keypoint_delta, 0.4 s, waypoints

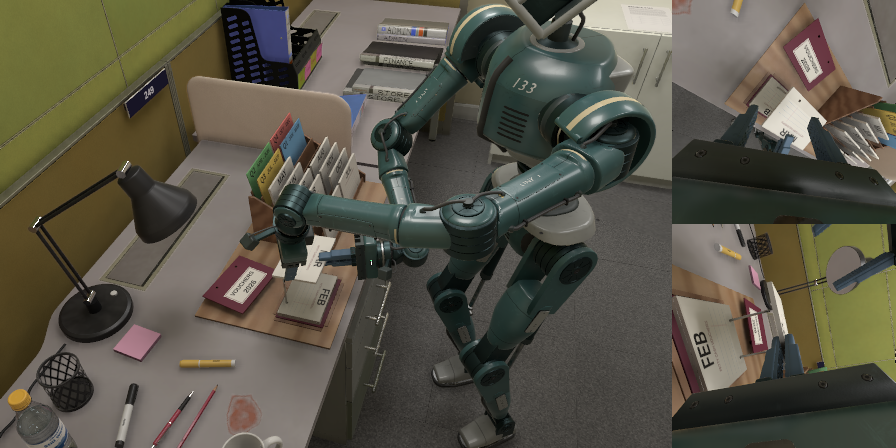R -43 908 889, -100 7 -4, -7 -100 3, 5. L -118 818 804, -16 94 30, -22 -33 92, 70. Base. Camera 1047, -1 67 74, 100 2 0

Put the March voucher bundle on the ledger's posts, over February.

R498519486499489500501499499 L500500500 B500500500
